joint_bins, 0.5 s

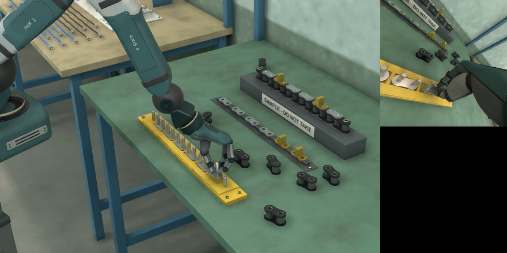R joints 49 41 118 -16 -11, 411 -393 54, -8 -8 -99, 76 -65 -1, 2, tips 15 36 125, 21 54 125, 4 52 125. Torso joints 743. Base. Camera -566 -1304 950, 60 62 -50, 70 -72 -5

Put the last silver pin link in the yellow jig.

127 133 120 138 132 0 128 128 128 128 128 128 128 128 128 128 128 128 128
